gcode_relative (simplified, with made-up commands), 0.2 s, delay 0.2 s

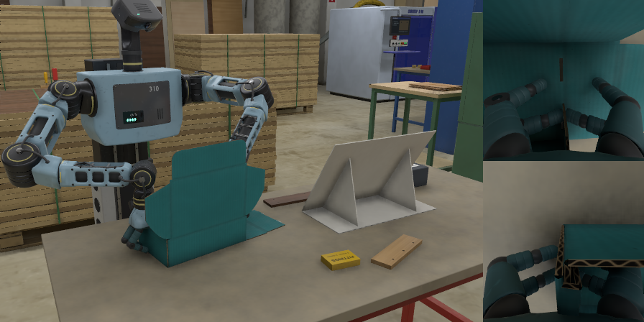R 418 -158 799, 1 -2 -100, -2 100 -2, 10, tips 19 -13 109, 19 13 109, -19 13 109, -19 -13 109. L 443 94 810, -20 6 -98, 2 100 6, 64, tips 19 49 131, 19 -31 124, -19 -6 105, -19 8 106. Base. Camera 1470 -635 1388, -76 58 -28, 61 79 0

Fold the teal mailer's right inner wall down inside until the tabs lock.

T1 G91 G1 X0.6 Y0.1 Z-0.3 A0.0 B0.0 C0.0 S0.0
T2 G91 G1 X1.1 Y0.9 Z8.6 A0.0 B0.0 C0.0 S66.1
T2 M100 (thumb) 0.0 3.1 -0.2
T2 M100 (index) 0.0 -0.4 3.0
T2 M100 (middle) 0.0 -4.6 1.6
T2 M100 (ring) 0.0 5.6 2.1
